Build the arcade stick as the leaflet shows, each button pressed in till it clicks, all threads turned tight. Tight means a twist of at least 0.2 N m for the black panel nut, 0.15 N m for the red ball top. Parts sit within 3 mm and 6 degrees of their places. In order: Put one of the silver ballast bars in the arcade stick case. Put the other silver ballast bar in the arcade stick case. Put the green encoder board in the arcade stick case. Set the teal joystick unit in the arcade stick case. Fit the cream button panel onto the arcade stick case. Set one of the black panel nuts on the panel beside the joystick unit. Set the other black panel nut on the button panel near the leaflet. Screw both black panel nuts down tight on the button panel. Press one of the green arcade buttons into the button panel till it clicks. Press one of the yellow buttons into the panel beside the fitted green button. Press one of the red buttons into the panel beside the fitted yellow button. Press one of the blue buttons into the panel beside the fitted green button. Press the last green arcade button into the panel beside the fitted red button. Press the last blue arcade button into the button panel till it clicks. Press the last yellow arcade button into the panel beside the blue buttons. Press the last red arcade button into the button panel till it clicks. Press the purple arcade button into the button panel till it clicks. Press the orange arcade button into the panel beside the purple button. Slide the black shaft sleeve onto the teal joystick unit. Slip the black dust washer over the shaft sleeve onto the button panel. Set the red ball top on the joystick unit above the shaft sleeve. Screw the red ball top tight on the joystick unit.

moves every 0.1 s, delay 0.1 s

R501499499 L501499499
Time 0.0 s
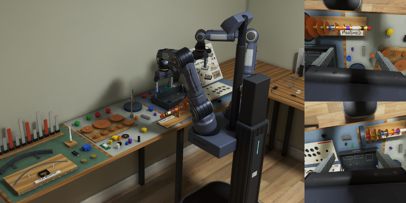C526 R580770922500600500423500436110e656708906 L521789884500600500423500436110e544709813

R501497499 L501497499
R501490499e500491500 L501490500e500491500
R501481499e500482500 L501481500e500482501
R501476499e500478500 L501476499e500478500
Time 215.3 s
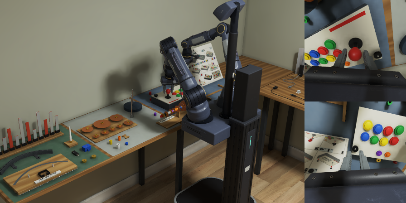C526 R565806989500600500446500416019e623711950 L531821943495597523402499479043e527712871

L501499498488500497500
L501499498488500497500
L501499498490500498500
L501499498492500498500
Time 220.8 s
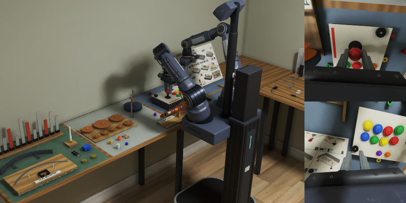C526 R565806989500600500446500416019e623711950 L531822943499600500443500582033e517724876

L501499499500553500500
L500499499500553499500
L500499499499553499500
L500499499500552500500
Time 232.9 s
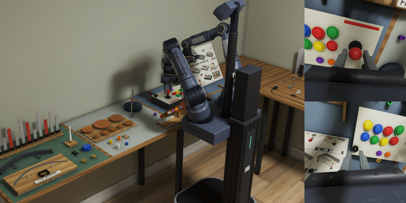C526 R565806989500600500446500416019e623711950 L531821943500600500442500418042e532716880

L501500498500447501500
L501499499501448500500
L500499499501448500500
L500500499500447500500
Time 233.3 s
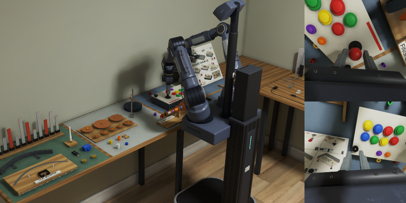C526 R565806989500600500446500416019e623711950 L531821943500600500528500404042e542714882

L500500499500447500500
L500499498500447501500
L500499498500447501500
L500499499501448500500e515502505
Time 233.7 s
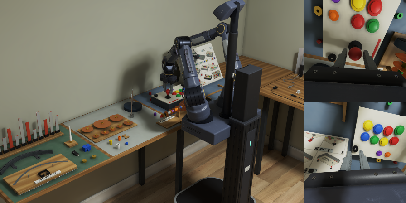C526 R565806989500600500446500416019e623711950 L531821943499600499583500445042e549714884

L500500499501450500487
L500500498500463500500
L501500499500478500500
L500500499500490500500
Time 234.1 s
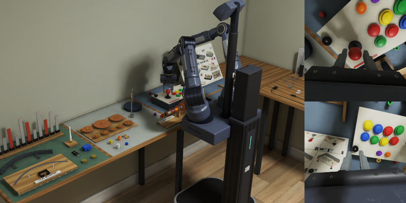C526 R565806989500600500446500416019e623712950 L531822943500600500600500505042e556714886

Le505502503
hold
hold
hold
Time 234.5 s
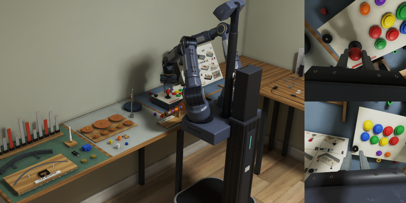C526 R565806989500600500446500416019e623711950 L531822943500600500599500511033e558715887

hold
L500499499500522500500
L500499499500544500500
L500499499500552500500
L500499499500552500500
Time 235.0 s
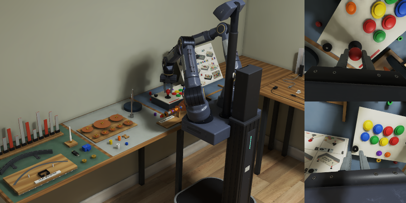C526 R565806989500600500446500416019e623711950 L531822943500600499595500469033e554714886

L500499499500554500500
L500499499500552499500
L500499499500553499500
L500499499500553499500
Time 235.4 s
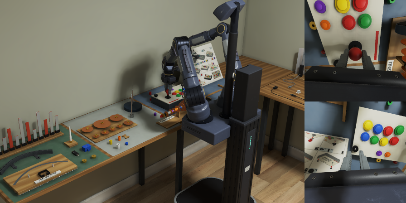C526 R565806989500600500446500416019e623711950 L531822943500600499544500410033e546714884

L501499498500553500500
L501499498500552500500
L500499498500553499500e477506495
L500499499499553499500
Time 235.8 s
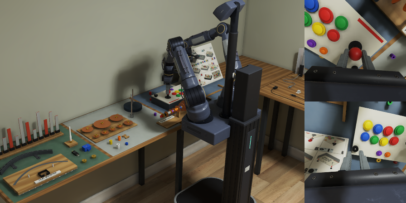C526 R565806989500600500446500416019e623711950 L531822943499600500467500406033e539714881

L500499499500553499500
L500499499500552500500
L501499498500553500500
L501499499500553500500
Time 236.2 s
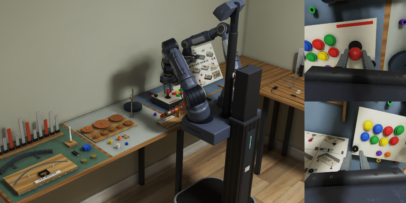C526 R565806989500600500446500416019e623711950 L531822943499600500409499458033e530717879

L500499499500552500500
L500499499500552499500
L500499499500554499500
L501499499500553500500
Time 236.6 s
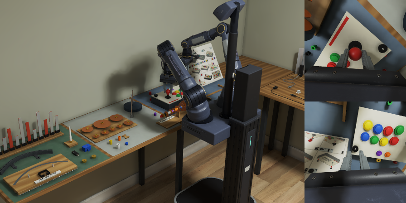C526 R565806989500600500446500416019e623711950 L531822943500600500406500535033e523720878

L501499499500552500500
L501499499500552500500
L501499498500553500500e484513497
L501499498500553500500
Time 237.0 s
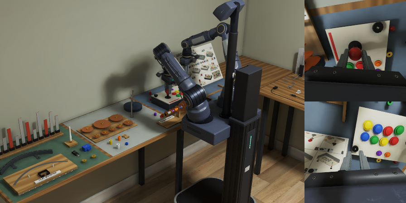C526 R565806989500600500446500416019e623711950 L531822943499600500470500595033e516725876

L500499498499552499500
L500499499499552499500
L500499499500553500500
L500499499500553500500
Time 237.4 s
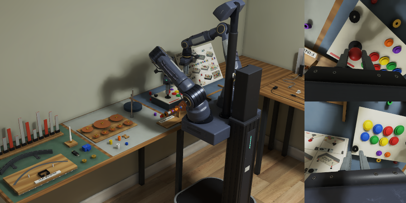C526 R565806989500600500446500416019e623712949 L531822943500600500537500593033e512729875

L500499498499553500500
L500499499500553500500
L500499499500553500500
L500499499500550500510e490514500
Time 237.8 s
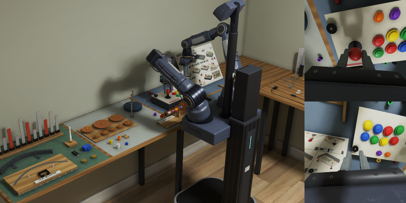C526 R565806989500600500446500416019e623712950 L531822943500600500593500538033e507733874

L500499498500537500509
L500499498500523500500
L501499499500511500500
hold
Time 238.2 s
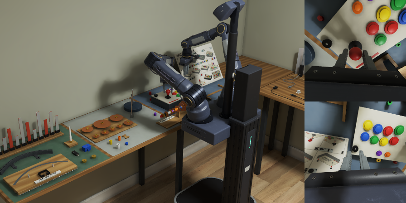C526 R565806989500600500446500416019e623711950 L531822943500600500600500490042e504737874

hold
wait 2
L500499499500478500500
L500499499500456500500
L501499499500447500500
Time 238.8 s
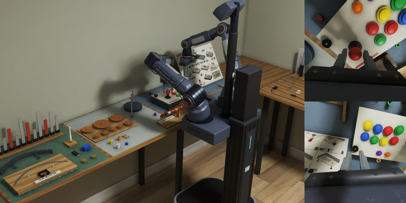C526 R565806989500600500446500416019e623711950 L531822943500600500600500502042e505736874

L501499499500446501500
L500499499500447501500e508491502
L500499499500447500500
L500499499500447500500
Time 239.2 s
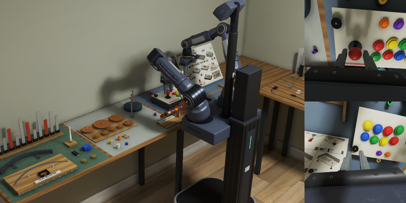C526 R565806989500600500446500416019e623711950 L531822943499600500569501572042e509731875

L500499499501447501500
L501499499501447500500
L501500499500447500500
L500499499500447500500
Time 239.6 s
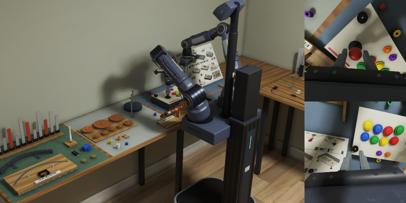C526 R565806989500600500446500416019e623711950 L531822943500600500496500600042e514726875

L500499499500446500500
L500499498500448500500
L500499499500448500500e511494503
L500499499500447501500
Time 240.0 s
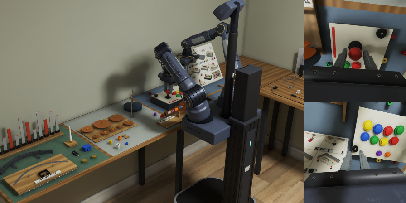C526 R565806989500600500446500416019e623711950 L531822943500600500426500567042e520722877

L500500499500446501500
L501499499500447500500
L501499499501447500500
L500499499501447500500
